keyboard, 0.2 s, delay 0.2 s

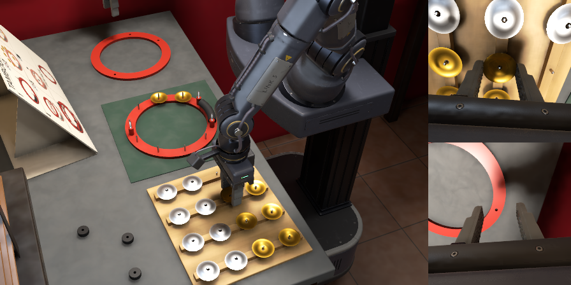R -301 855 1433, 0 100 0, -56 0 83, 44. L 42 925 783, 0 100 0, -42 0 91, 43. Camera 1766, 0 70 71, 100 0 0

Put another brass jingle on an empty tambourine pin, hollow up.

L> a22 r16 w27 q1 x4
